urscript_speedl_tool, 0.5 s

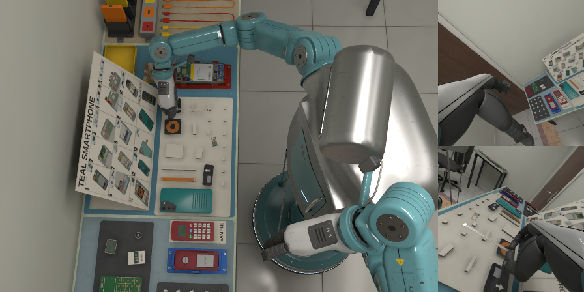R -196 1419 598, 12 99 -9, -13 -7 -99, 0, tips 17 37 106, 19 55 108, 7 45 64. L 111 813 100, 0 100 0, 97 0 24, 96, tips 15 12 123, 21 -106 124, 4 -106 125. Base. Camera 2296, -3 95 32, 100 4 0

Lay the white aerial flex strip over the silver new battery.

speedl(in_tool([0.018, -0.214, -0.005, 0.00, 0.01, 0.00]), a=5) # right
rq_move(255) # right
set_thumb([0.000, 0.000, 0.000]) # right
set_index([0.000, 0.000, 0.000]) # right
set_middle([0.000, 0.000, 0.000]) # right
speedl(in_tool([0.000, 0.000, 0.000, 0.00, 0.00, 0.00]), a=5) # left
rq_move(0) # left
set_thumb([0.000, 0.000, 0.000]) # left
set_index([0.000, 0.000, 0.000]) # left
set_middle([0.000, 0.000, 0.000]) # left
set_base([0.000, 0.000, 0.000])
